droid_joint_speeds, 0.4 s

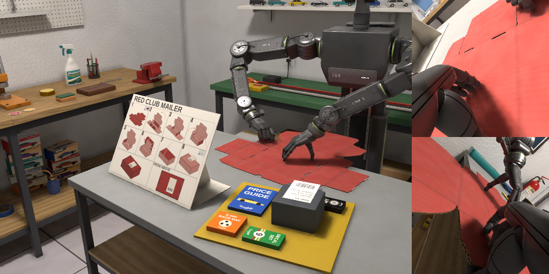R joints 60 83 -104 112 163 -21 -112, 371 -254 -6, 15 31 -94, 42 84 34, 25, tips 14 13 91, 13 66 91, 5 36 62, -8 34 56, -18 32 50. L joints 90 14 -122 91 70 -21 26, 487 -73 13, 1 -3 -100, -40 92 -3, 81, tips 13 10 102, 18 -89 104, 4 -89 105, -10 -90 102, -24 -88 86. Torso joints 737. Base. Camera 1831 448 645, -77 -53 -36, -56 83 -4

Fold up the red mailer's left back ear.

[0.11, 0.11, 0.15, 0.23, -0.61, 0.00, 0.76, 0.68, 0.000, 0.000, 0.000, 0.000, 0.000, 0.000, 0.000, 0.000, 0.000, 0.000, 0.000, 0.000, 0.000, 0.000, 0.000, 0.00, 0.00, 0.00, 0.00, 0.01, 0.00, 0.00, 0.11, 0.000, 0.000, 0.000, 0.000, 0.000, 0.000, -0.003, -0.003, 0.000, 0.000, 0.000, 0.000, 0.000, 0.000, 0.000, -0.001, 0.000, 0.000, 0.000]
